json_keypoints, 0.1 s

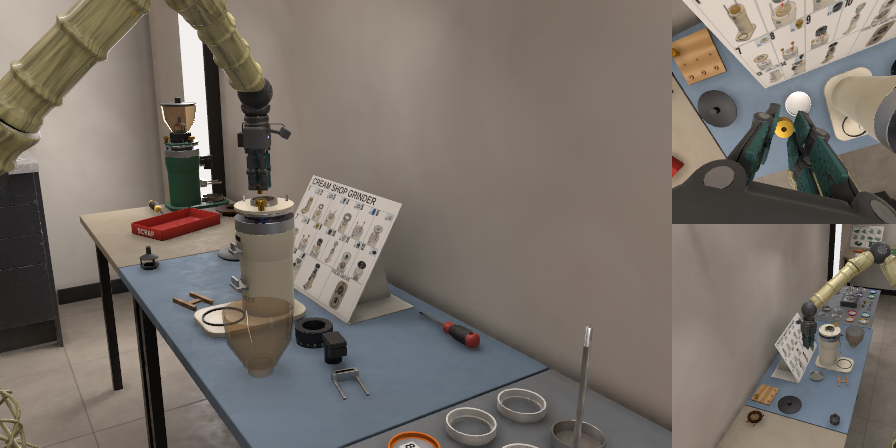R 711 -433 276, 1 0 -100, -93 -37 -1, 21. Base. Camera -569 -1347 594, 85 46 -27, 47 -88 -1
{"arm": {"points": [708.9, -433.3, 396.2, 729.8, -425.4, 276.5, 691.5, -440.5, 275.9]}, "base": [0.0, 0.0, 0.000]}

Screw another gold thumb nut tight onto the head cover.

{"arm": {"points": [666.5, -455.9, 422.1, 675.9, -451.0, 302.2, 658.2, -460.3, 302.1]}, "base": [0.2, 0.0, 0.000]}
